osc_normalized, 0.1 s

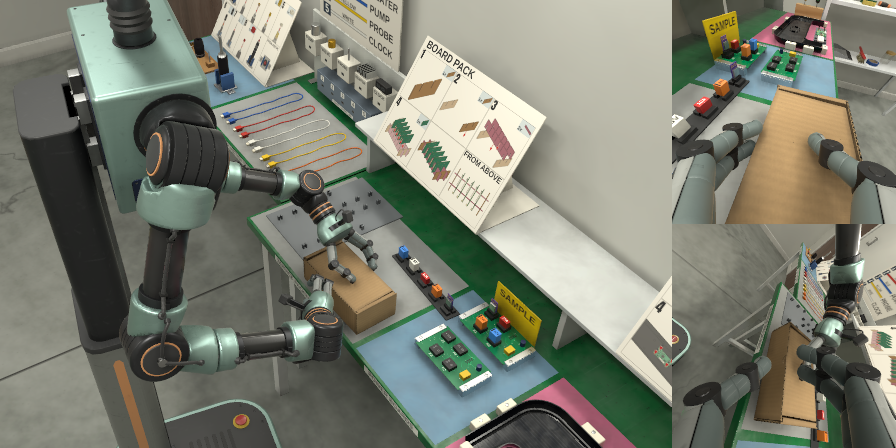R 301 -93 153, 21 86 -46, 58 27 77, 26, tips 0 -22 145, 12 21 146, -12 21 147. L 456 1 81, 28 -80 -53, -92 -39 9, 49, tips 0 33 145, 12 -30 147, -12 -36 147. Base. Camera -52 -1138 1341, 27 69 -67, 93 -37 0

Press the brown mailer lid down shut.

[0.000, 0.000, 0.000, 0.000, 0.000, 0.000, 0.59, 0.000, 0.000, 0.000, 0.000, 0.000, 0.000, 0.000, 0.000, 0.000, 0.001, 0.001, 0.007, 0.000, 0.000, 0.000, 0.25, 0.000, 0.000, 0.000, 0.000, -0.006, -0.001, 0.000, 0.000, 0.000, 0.000, 0.000, 0.000]
